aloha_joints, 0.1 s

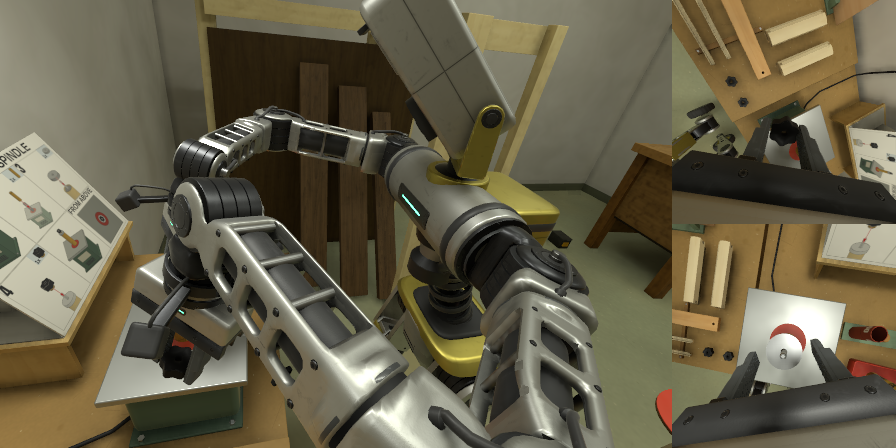R joints 97 19 -88 88 -97 82 47, 513 -10 297, 28 12 -95, 40 -92 0, 72. L joints 103 49 -85 109 -92 91 116, 469 191 344, 30 -2 -96, 79 -56 26, 36. Torso joints 425. Base. Camera 375 458 695, -23 -82 -52, -97 21 10
[1.791, 0.857, -1.489, 1.899, -1.601, 1.588, 2.018, 0.33, 1.685, 0.324, -1.538, 1.536, -1.691, 1.428, 0.815, 0.66, 0.425, 0.000, 0.000, 0.000]

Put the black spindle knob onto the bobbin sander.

[1.795, 0.804, -1.492, 1.865, -1.592, 1.608, 2.080, 0.23, 1.740, 0.349, -1.504, 1.553, -1.644, 1.496, 0.873, 0.66, 0.425, 0.000, 0.000, 0.000]
